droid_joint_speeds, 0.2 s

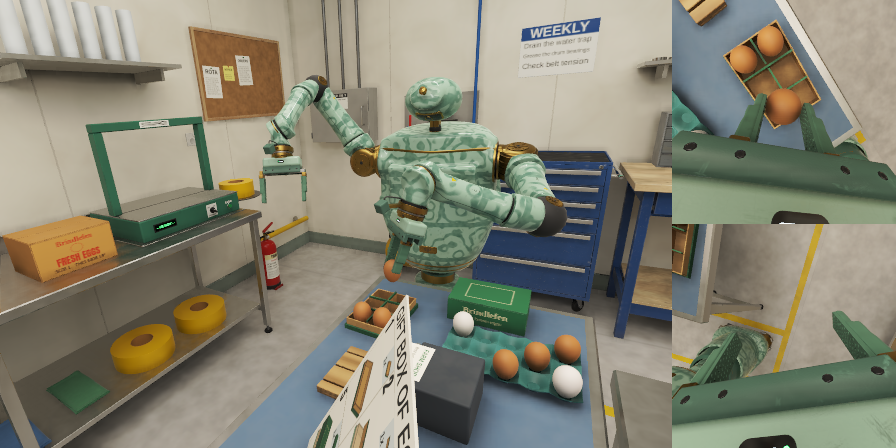R joints 10 146 -10 119 162 -50 172, 436 -364 247, 30 15 -94, 43 -90 0, 110. L joints 84 19 -65 97 106 -113 -123, 532 12 132, 21 -26 -94, -78 -63 0, 41. Torso joints 277. Base. Camera 1289 284 501, -83 -46 -31, -47 88 -6

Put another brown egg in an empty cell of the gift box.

[0.00, 0.00, 0.00, 0.00, 0.00, 0.00, 0.00, 0.00, -0.01, -0.05, 0.01, -0.07, -0.02, 0.02, -0.04, 0.65, 0.000, 0.000, 0.000, 0.00]
